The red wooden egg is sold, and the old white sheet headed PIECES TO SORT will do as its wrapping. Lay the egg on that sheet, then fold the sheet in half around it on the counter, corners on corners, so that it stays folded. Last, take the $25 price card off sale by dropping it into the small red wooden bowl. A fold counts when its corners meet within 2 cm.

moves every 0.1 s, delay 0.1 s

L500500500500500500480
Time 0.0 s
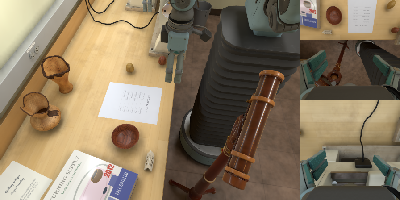C554 R495654524500600500516500599120e552614515 L515617368500600500516500599120e572540360

L503496500501499501500
L507491501503498502500
L513485501504498503500
L519480502506497505500
L524476505509497506500
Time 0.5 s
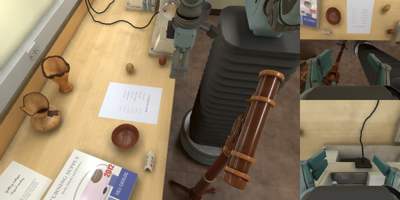C554 R495654524500600500516500599120e552614515 L520610369494600506512495599100e582540353

L528473507510498507500
L529473510511499509500
L529474513511500510500
L527477515509501510500
L525479516508502511500
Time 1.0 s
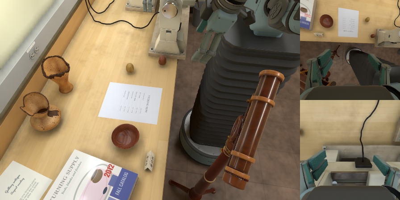C554 R495654524500600500516500599120e552614515 L535596375474593524513478597100e603555336

L524481517508503511500
L522482517507504512500
L520483517505504513500
L519484517504504513500
L518485516504503513500
